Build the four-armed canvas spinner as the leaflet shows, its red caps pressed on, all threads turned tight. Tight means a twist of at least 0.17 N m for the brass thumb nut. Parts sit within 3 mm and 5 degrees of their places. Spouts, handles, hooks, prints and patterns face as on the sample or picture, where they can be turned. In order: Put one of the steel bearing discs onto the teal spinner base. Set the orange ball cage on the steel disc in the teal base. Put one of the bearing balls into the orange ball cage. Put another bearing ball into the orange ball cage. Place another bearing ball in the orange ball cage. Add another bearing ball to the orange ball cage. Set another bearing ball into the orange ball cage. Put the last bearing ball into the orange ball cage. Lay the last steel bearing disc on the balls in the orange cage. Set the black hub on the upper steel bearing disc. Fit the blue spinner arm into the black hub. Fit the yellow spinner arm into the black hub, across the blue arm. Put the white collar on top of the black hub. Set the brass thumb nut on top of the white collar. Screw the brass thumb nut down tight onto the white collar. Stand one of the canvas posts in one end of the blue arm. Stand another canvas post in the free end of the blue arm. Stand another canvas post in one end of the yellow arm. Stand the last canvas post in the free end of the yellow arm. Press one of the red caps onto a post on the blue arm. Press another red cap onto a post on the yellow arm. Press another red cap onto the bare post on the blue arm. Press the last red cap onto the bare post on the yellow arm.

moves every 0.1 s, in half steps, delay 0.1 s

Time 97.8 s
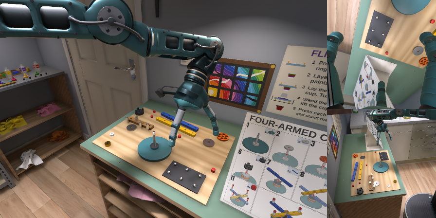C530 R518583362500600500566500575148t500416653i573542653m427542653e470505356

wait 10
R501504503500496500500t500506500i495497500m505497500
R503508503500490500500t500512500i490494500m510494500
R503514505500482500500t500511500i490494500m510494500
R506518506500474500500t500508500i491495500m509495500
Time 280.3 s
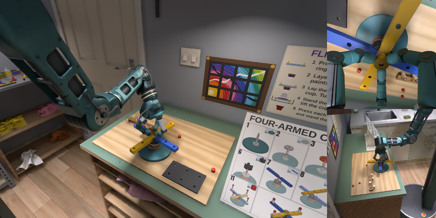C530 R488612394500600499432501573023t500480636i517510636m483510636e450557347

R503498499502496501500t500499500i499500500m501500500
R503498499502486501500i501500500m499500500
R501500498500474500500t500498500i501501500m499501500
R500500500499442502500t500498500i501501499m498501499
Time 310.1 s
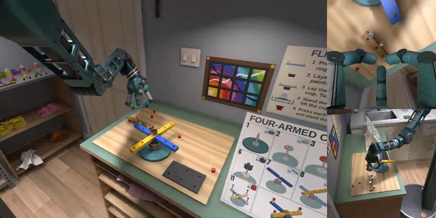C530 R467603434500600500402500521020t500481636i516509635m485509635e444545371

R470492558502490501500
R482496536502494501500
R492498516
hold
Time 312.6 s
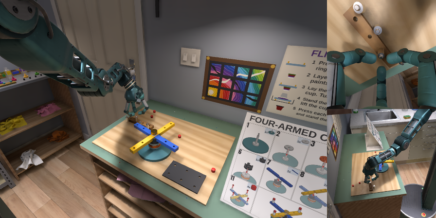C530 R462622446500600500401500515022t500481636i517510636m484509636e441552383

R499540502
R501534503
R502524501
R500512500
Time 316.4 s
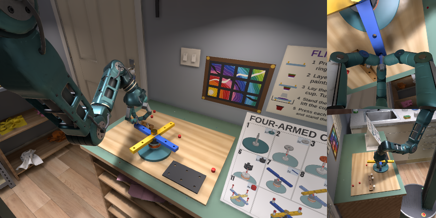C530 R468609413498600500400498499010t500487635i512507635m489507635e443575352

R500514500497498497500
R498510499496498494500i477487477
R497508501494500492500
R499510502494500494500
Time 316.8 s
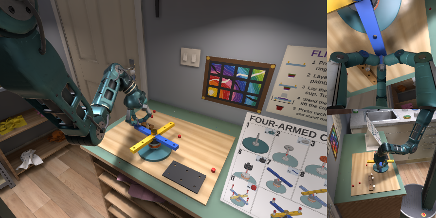C530 R468612413500600498400500498010t500487635i512507635m489507635e442575351

R499518502495500496500
R500524500
R501526498
R501524498
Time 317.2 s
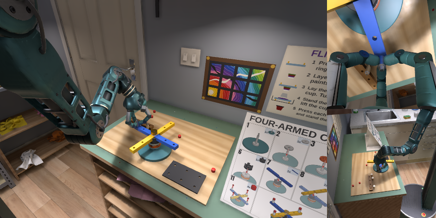C530 R468615413503600495400503498010t500487635i512507635m489507635e442575352

R499520497
hold
R501512498
R501506498499500502500
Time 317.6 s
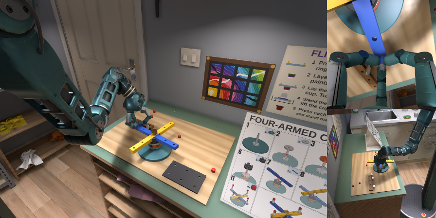C530 R468616413504600496400504498010t500487635i512507635m488507635e442575352

R501498498501500503500t500517486
R501492496505500504500
R501490496507500504500
R501490498505500504500
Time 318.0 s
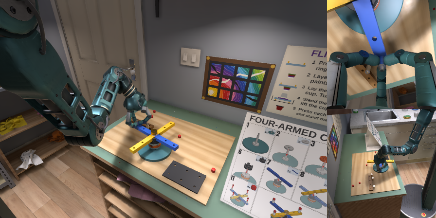C530 R468614413501600498400501498010t500487635i512507635m489507635e442575351

hold
hold
hold
Rt500509493i487492490m513492490
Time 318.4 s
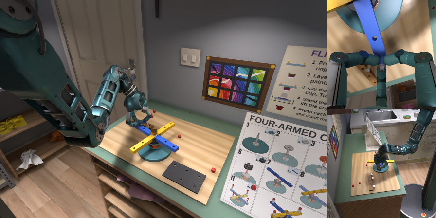C530 R468613413500600500400500498010t500487635i512507635m489507635e442575350

Rt500500501i499500500m501500500
Rt500499500i501500500m499500500
Rt500498500i501501500m499501500
Rt500498499i502501499m498501499
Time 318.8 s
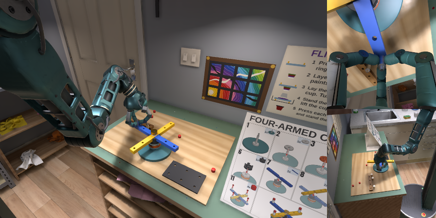C530 R468613413500600500400500498013t500486636i513508636m487507636e442575350

Rt500497499m498501499
Ri502501500m498501500
Rt500498501m498501501
Rt500498501m498501501
Ri501501501
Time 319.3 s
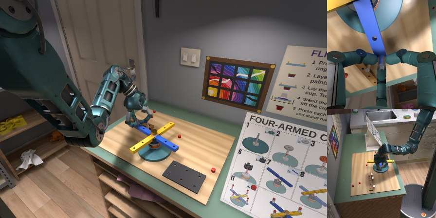C530 R468613413500600499400500498018t500483635i515509635m486508635e442575350

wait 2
R500488500
R500476500
R497468503
R492468510502502501500
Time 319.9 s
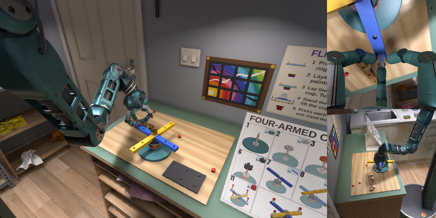C530 R468611413500600500400500498021t500481636i516509636m484509636e442575351

R484480528
R474498546500502500500
R465516562498504499500
R458528575500504500500
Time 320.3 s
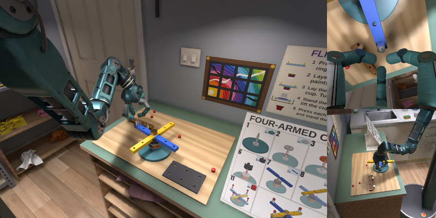C530 R465607417500600500400500499021t500481636i516509636m484509636e441573357

R454534580500504500500
R454536580
R459536573502502501500
R465536562502502501500
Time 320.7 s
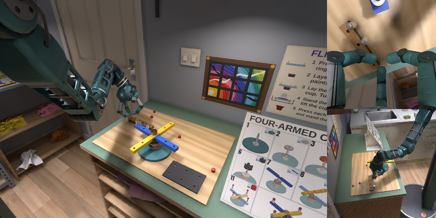C530 R455614435500600499400500502021t500481636i516509636m484509636e437564370

R475530544502502501500
R482520528
R492510512
hold
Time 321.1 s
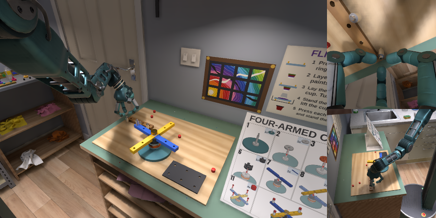C530 R449620445500600500400500503021t500481636i516509636m484509636e435555380

R500500500
hold
hold
R501510503
R501522503
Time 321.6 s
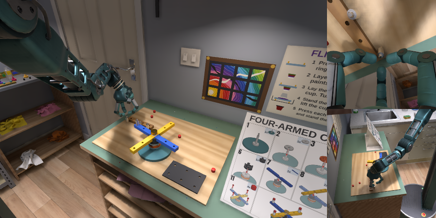C530 R448621446500600500400500503021t500481636i516509636m484509636e434555381

R501534503
R499540502
R500534500
R500524500
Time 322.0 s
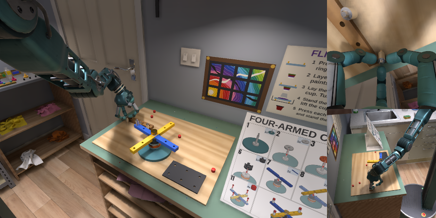C530 R448626446500600500400500503021t500481636i516509636m484509636e434552383

R500512500
hold
hold
Rt500503500i498499500m502499500
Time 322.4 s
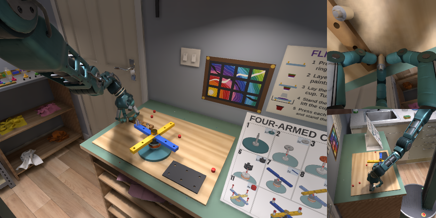C530 R448630446500600500400500503021t500481636i516509636m484509636e434550385

Rt500505500i496498500m504498500
hold
Rt500504500i496498500m504498500
Rt500499500i496498500m500500501
Rt500501498i496498497m504498497
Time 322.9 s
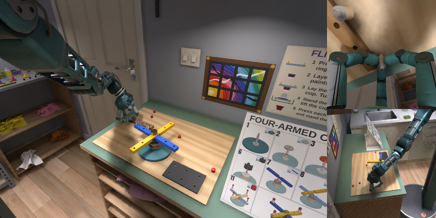C530 R448630446500600500400500503013t500486636i513507636m487507637e434550385

Rt500505496i493496494m508495493
Rt500507496i492495493m510494492
hold
R500498500
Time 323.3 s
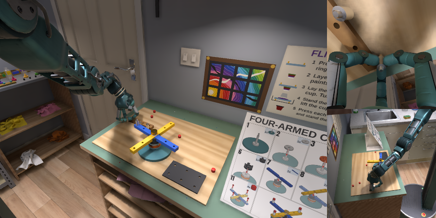C530 R448631446500600500400500503010t500486635i511506635m488507635e434550385

R500494500
R500482500i492495494
R503472499500502500500t500506496m510494493
R507466492
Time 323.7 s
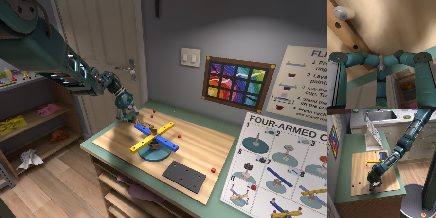C530 R448629446500600500400500503010t500486635i511506635m488507635e434551384

R515464482500504500500t500507496
R532458462500508500500i491495493m510493492
R546452444500510500500m510493492
R555448430498512499500
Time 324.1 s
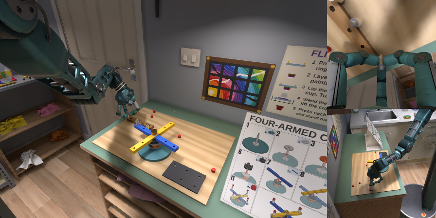C530 R451622444500600501400500506010t500486635i511506635m488507636e436558377

R558446427498512499500
R561446425498512499500
R561450423498512499500
R565462420500512500500
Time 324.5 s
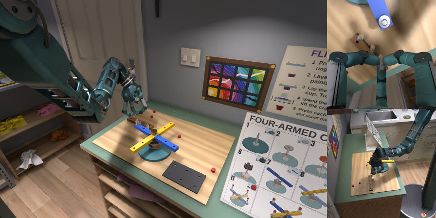C530 R464609427500600500401500516010t500486635i511506635m488507636e442567366

R568476417499510502500
R571484414498510499500
R571488414498508499500
R568492415498508499500
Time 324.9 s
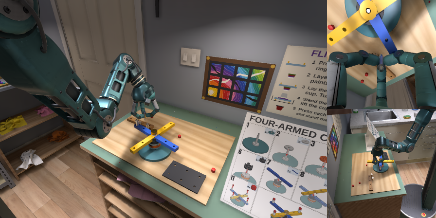C530 R479603410500600501403500524010t500487635i511506635m488507636e447573355

R568498417498506499500m510493492
R568510415498504499500m510493492
R568518417498504499500m510493492
R564522422m510492492
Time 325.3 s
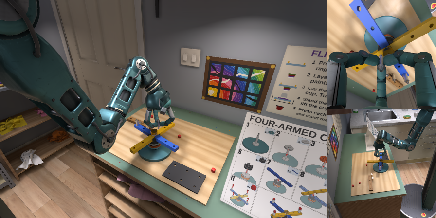C530 R492602394499600500404499528010t500487635i511506635m488507636e451576345

R554522432501502498500m510492492
R537520451m510492492
R522514472m510492492
R510508489m510492492
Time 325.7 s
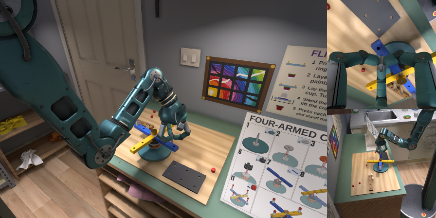C530 R506607377500600501404500530010t500487635i511506635m488507636e452579336

Rm510492492
R500500500i491495494m510492492
Rm510492492
R500500500t500509494i489493491m513491489
R500506500501500503500t500515489i482489483m520487481
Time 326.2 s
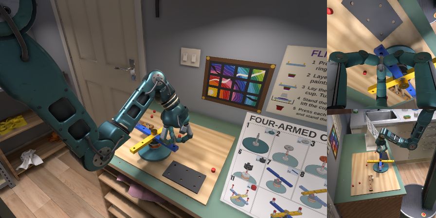C530 R508608376500600500404500529010t500487635i511506635m488507636e452579335

R500510500503500505500t500517486i479487479m523485476
R502514501503500505500i478487479m523485476
R502516501503500503500m523485476
R501514498506500506500m523485476
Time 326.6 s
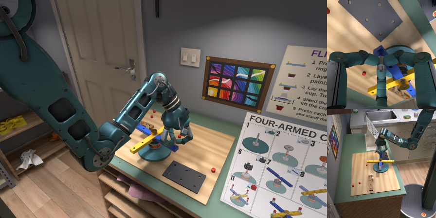C530 R508610376497600502404497529010t500487635i511506635m488507636e452579335

R501512498508500507500m523485476
R501516498506500506500m523485476
R500524500m523485476
R500528500m523485476
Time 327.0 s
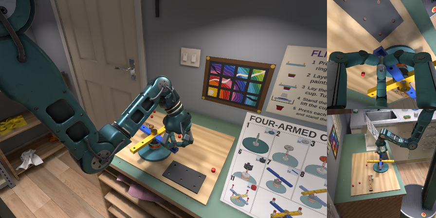C530 R508613376493600506405492529010t500487635i511506635m488507636e452579334

R500526500m523485476
R498520499t500517487i478487479m523485476
R498518499499500502500m523485476
R498508499497500501500t500517487i477487478m524486477
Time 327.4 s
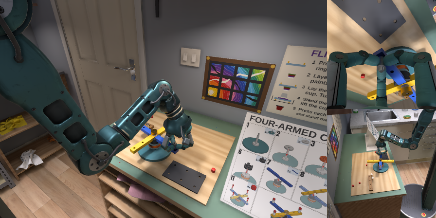C530 R508616376493600507405492529010t500487634i511506635m488507635e452579333

R497498501496500499500
R497492501493500496500
R497490501492500493500
R497490501492500491500
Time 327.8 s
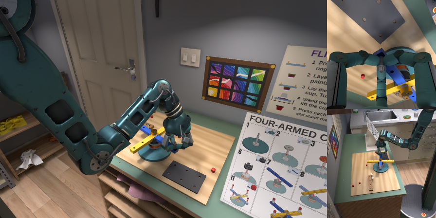C530 R508615376494600505405493529010t500487635i511506635m488507636e452579333

R497492501492500491500
hold
hold
R502498501
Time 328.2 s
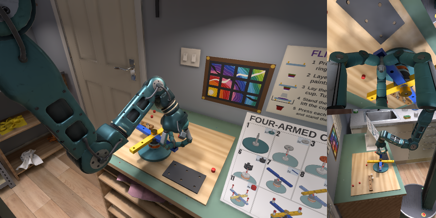C530 R507614376500600500404500529010t500487635i511506636m488507636e451579334

hold
hold
Rt500513490i482489483m519489483
Rt500505497i493496495m507496495
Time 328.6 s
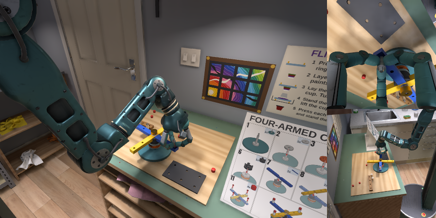C530 R508613376500600500404500529010t500487635i511506636m488507636e451579334

R500502500t500499500i500500501m500500501
Ri501501500m499501500
Rt500498500i502501500m498501500
Rt500498499i502501499m498501499
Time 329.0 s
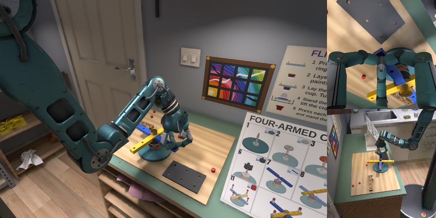C530 R508614376500600500404500529012t500485635i512507636m487508637e451579334

Rt500497499i503502499m497502499
Ri502501500m498501500
Rt500498501i502501501
Ri502501501
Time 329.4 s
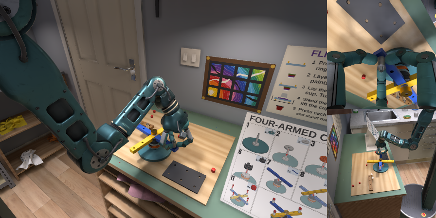C530 R508614376500600500404500529018t500483634i514508635m485509635e451579334

Rt500499502
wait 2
R500486500
R500472500m499500501
R500464506
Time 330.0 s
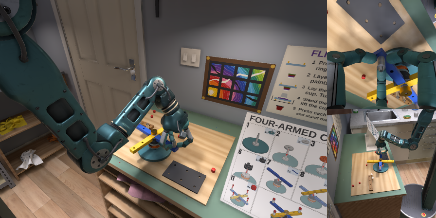C530 R508613376500600500404500530021t500481637i516509636m484509636e451579334

R501466515500502500500
R501478534500504500500
R500492557500506500500
R494506580500510500500
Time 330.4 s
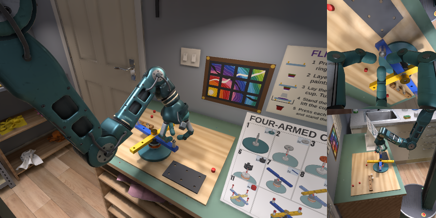C530 R508606378500600500405500531021t500481637i516509636m484509637e454578339

R489516595500514500500
R477518600500516500500
R467518599500516500500
R456518593500514500500
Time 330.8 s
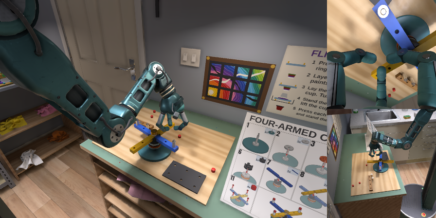C530 R505609399500600500408500540022t500481637i516509636m484509637e457572352

R447518588502514501500
R437520580502516501500
R430522571502516501500
R429528561500514500500
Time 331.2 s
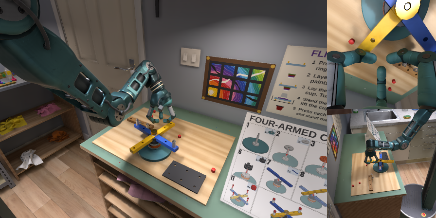C530 R495612416500600500413500548022t500481637i516509636m484509637e455565366

R435534548500510500500
R451530534502506501500
R468522519502504501500
R485512508
